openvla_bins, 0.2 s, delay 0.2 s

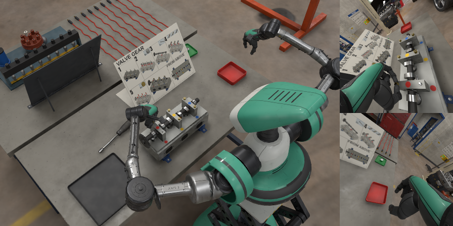R 385 -313 1679, 2 61 79, -43 -71 56, 22, tips 15 21 124, 16 72 125, 6 44 74, -10 40 66, -21 39 60. L -79 46 1539, 2 61 79, -33 75 -57, 0, tips 18 -35 106, 20 -56 108, 7 -44 63, -10 -41 56, -22 -41 51. Base. Camera 1404, -2 -61 -80

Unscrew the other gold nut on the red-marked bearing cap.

128 128 128 128 128 128 59 128 128 128 128 128 128 128 128 128 128 128 128 128 128 128 128 128 127 127 84 71 0 128 128 128 128 128 128 128 128 128 128 127 127 128 128 128 128 128 128
